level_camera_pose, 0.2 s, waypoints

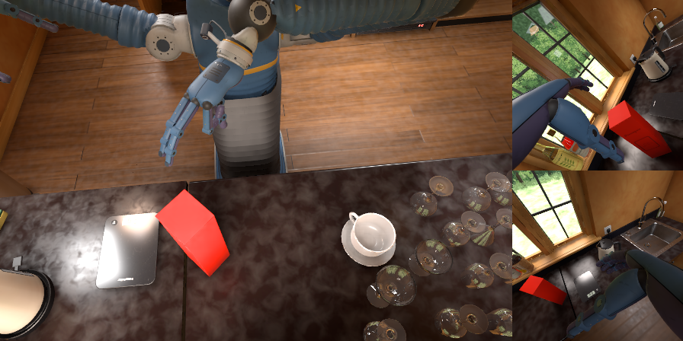R -472 426 528, 64 67 -37, -67 26 -69, 116, tips 15 -27 139, 23 111 142, 6 111 142, -11 111 137. L -127 520 383, -20 93 -31, 51 37 78, 116, tips 10 21 141, 25 -139 130, 5 -145 136, -9 -24 71. Camera 956, -4 87 50, 100 4 0
R382606382564567463433526431116t500500500i500500500m500500500r500500500 L468630346480593469551537578116t500500500i500500500m500500500r500500500

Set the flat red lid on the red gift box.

done
